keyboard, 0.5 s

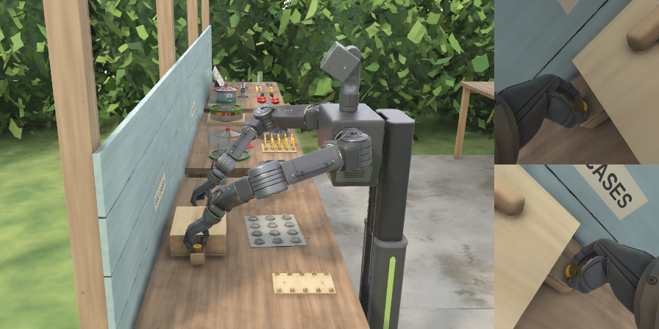R -174 821 1914, 2 100 0, -100 2 -1, 21, tips 12 23 104, 20 56 105, 5 58 104, -8 34 53, -18 33 48. L -164 821 1582, 1 100 0, 100 -1 4, 21, tips 16 -23 104, 20 -55 104, 4 -57 105, -8 -34 53, -18 -33 48. Base. Camera 882, 0 32 95, 100 0 0

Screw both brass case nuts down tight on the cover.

R> a1 e17 z2 thumb -6 -40 21 index 4 22 9 middle 0 21 10 L> f1 e17 z2 thumb -2 39 20 index 2 -17 6 middle 0 -19 9 ring 0 0 1
